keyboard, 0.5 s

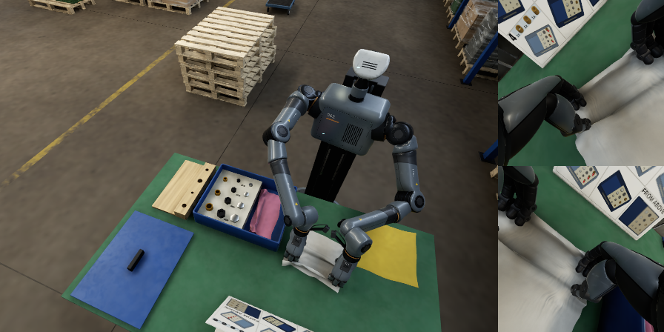R 243 1124 484, 12 97 23, -45 26 -86, 26, tips 17 25 124, 25 67 124, 6 69 125, -14 68 121. L 391 1124 398, 12 96 24, 45 -26 85, 27, tips 17 -25 124, 25 -68 125, 6 -70 125, -15 -68 121. Base. Camera 1985, 2 76 65, 100 -3 0

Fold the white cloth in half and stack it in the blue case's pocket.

R> d1 r3 w2 i8 l4 z9 index 0 1 0 L> d1 r3 w2 i8 l5 z9 middle 0 1 0
